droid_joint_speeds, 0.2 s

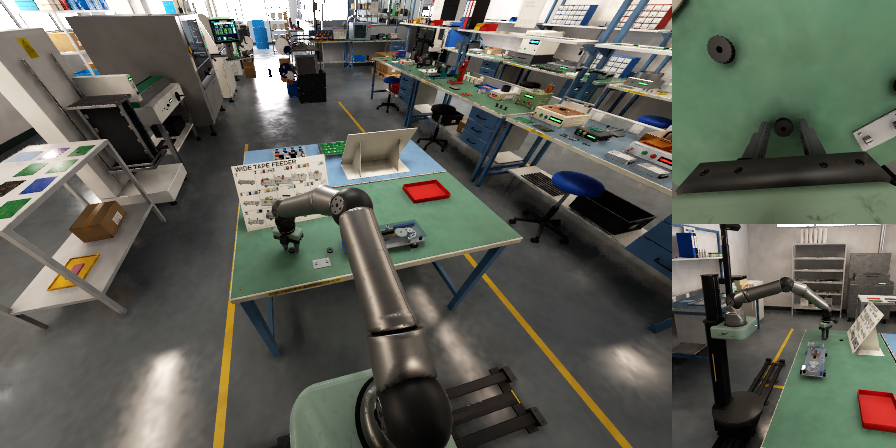R joints 2 67 35 70 -41 55 69, 659 185 818, 0 0 -100, -48 -87 0, 42. Torso joints 552. Base. Camera 13 132 1567, 70 -16 -70, -22 -98 0

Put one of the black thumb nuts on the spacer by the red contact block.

[-0.01, 0.02, -0.01, -0.02, 0.00, -0.01, 0.00, 0.62, 0.000, 0.000, 0.000, 0.00]
